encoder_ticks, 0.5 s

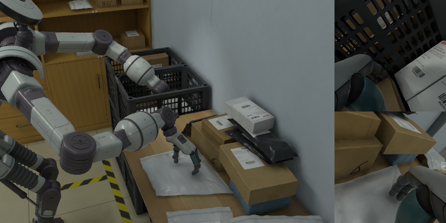R joints 78 65 -62 102 -145 86 -84, 724 -510 800, 0 0 -100, 51 -86 0, 90, tips 22 3 153, 30 113 155, 6 113 154. L joints 110 19 -121 65 66 -91 143, 836 246 681, 0 15 -99, -4 -99 -15, 118, tips 21 14 152, 29 -124 154, 6 -124 154. Torso joints 418. Camera 232 -1654 1823, 29 81 -51, 94 -34 -1
2937,2790,1341,3204,401,3029,1092,90,22,3,153,30,113,155,6,113,154,3299,2266,670,2787,2804,1015,3672,118,21,14,152,29,-124,154,6,-124,154,418

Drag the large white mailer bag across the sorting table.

2938,2787,1340,3199,401,3029,1090,90,22,3,153,30,113,155,6,114,154,3265,2247,666,2737,2797,1044,3664,102,21,-14,157,30,-106,157,6,-116,155,418
